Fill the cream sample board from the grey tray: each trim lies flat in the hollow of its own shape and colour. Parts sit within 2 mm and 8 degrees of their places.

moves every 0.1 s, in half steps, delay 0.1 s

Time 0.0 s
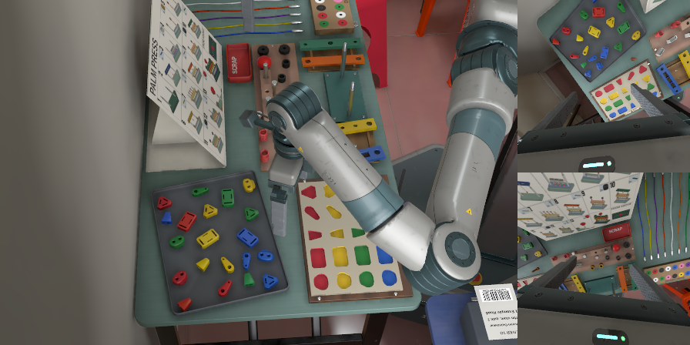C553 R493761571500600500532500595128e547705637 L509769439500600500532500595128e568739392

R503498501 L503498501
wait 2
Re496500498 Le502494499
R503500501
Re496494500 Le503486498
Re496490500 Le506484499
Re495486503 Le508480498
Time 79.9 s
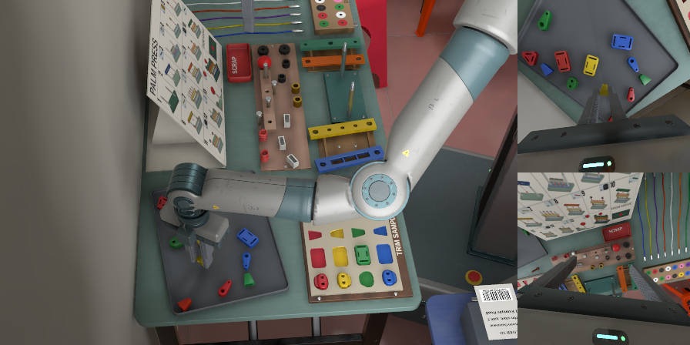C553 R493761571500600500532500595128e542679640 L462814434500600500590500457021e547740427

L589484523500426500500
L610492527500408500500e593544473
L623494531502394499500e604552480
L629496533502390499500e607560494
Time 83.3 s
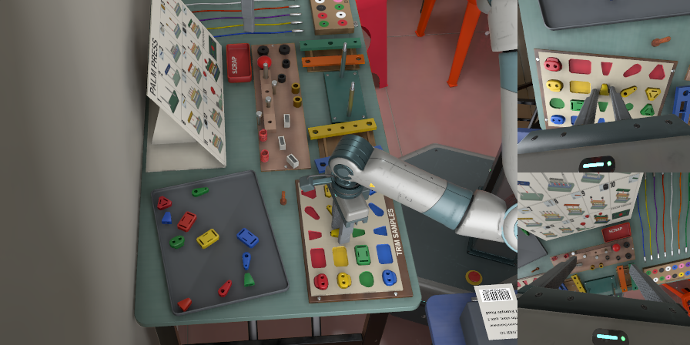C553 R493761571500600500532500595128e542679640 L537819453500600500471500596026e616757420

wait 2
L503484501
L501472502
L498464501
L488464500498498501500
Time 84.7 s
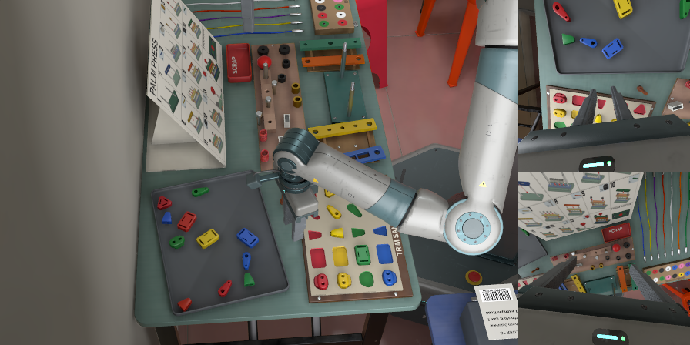C553 R493762571500600500532500595128e542679640 L508813452500600500463501593034e586755420

L326496493499486503500
L326496493499486503500
L329496494499486503500
L336500494499486503500
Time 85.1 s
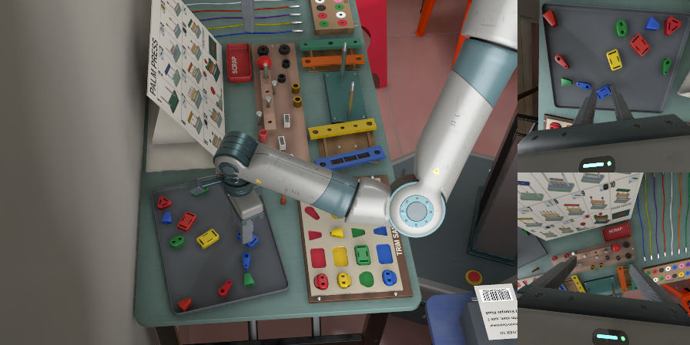C553 R493761571500600500532500595128e542679640 L480813450501600500456500590034e562754430

L355504495499488503500
L376508497499490503500
L411514497
L442516499498496504500
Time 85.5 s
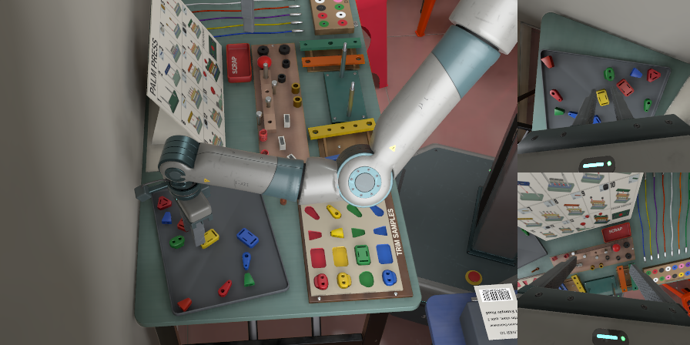C553 R493762571500600500532500595128e542679640 L455813449501600500449500586034e540747442

L470518501
L487514501
L497510502
hold
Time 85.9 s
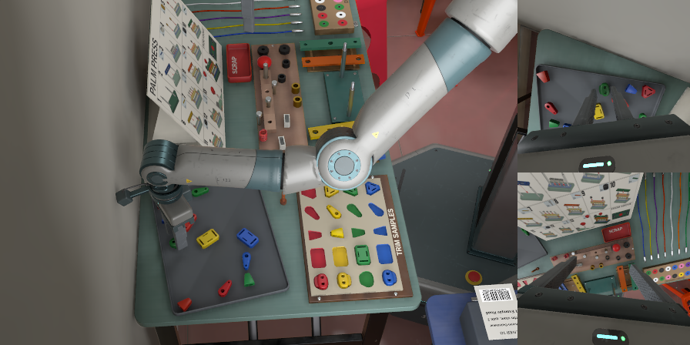C553 R493761571500600500532500595128e542679640 L448816449500600500448500585034e533744448

L504502502
hold
hold
hold
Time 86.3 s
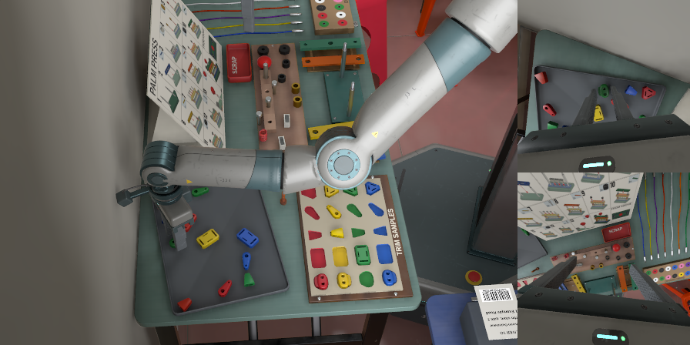C553 R493761571500600500532500595128e542679640 L448817449499600499448500585034e533744448

L503502501
L505508502500502500500
L505512502
L504512502
L503506501500500500500
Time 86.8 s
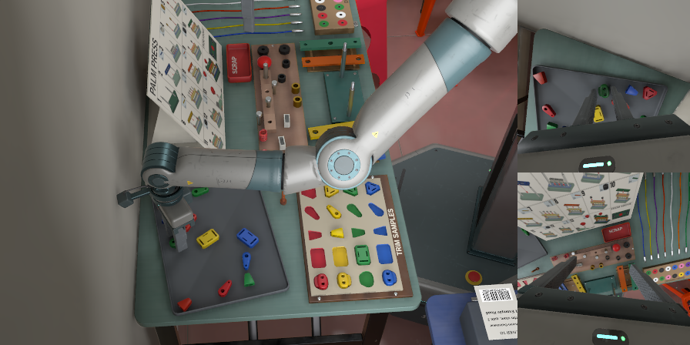C553 R493761571500600500532500595128e542679640 L448819449500600499448500586034e534744449

hold
L503498501
hold
L503498501500500500488
hold
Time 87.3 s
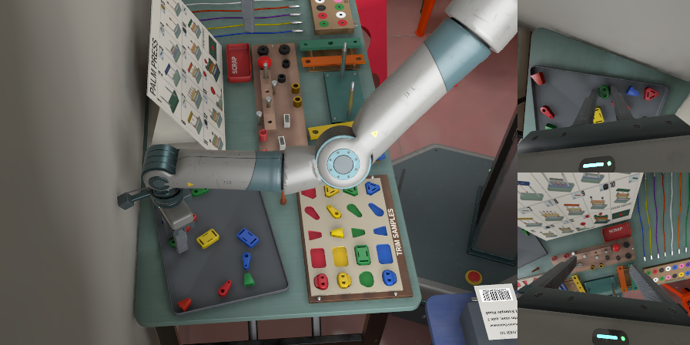C553 R493762571500600500532500595128e542679640 L448820449500600500448500586034e533745449

L503496501
hold
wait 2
L503480501
L503464501
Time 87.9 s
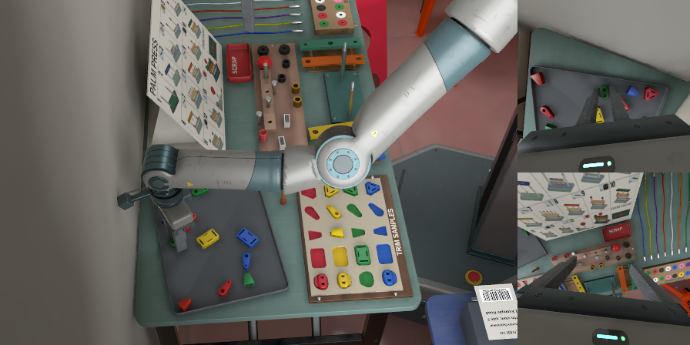C553 R493761571500600500532500595128e542679640 L448820449500600500448500586026e533744449

L507452501500502500500
L515454498500508500500
L543462491500522500500
L575472483500542500500
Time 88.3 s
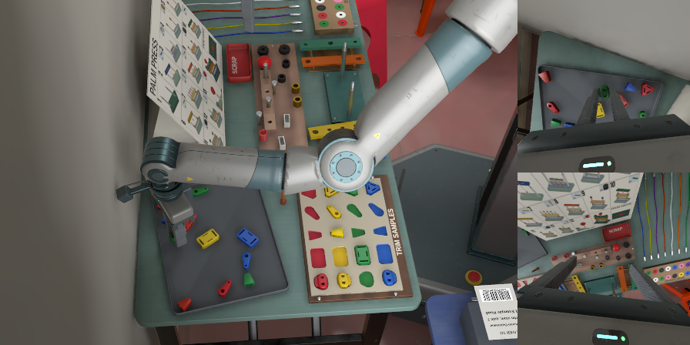C553 R493761571500600500532500595128e542679640 L449814449500600499450500587026e534744447

L616484473502564499500
L647490467502582499500
L666496464502592499500
L672496462501598497500
